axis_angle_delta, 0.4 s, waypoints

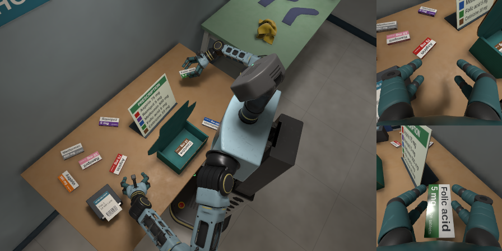R 411 -443 949, 57 60 -56, 73 -69 0, 46, tips 19 -31 131, 19 31 131, -19 32 131, -19 -32 131. L 380 253 933, 46 -56 -69, -77 -64 0, 64, tips 19 40 131, 19 -40 131, -19 -40 131, -19 40 131. Base. Camera 142 517 2105, 9 -47 -88, -92 -39 11

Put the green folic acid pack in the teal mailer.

right position: 0.0 0.0 0.0; gripper: 4.6; thumb: 0.0 -0.1 0.0; index: 0.0 0.0 0.0; middle: 0.0 -1.0 -0.1; ring: 0.0 0.9 -0.2
left position: 0.0 0.0 0.0; gripper: 6.4; thumb: 0.0 0.0 0.0; index: 0.0 0.0 0.0; middle: 0.0 0.0 0.0; ring: 0.0 0.0 0.0
base: 0.0 1.7 -2.8
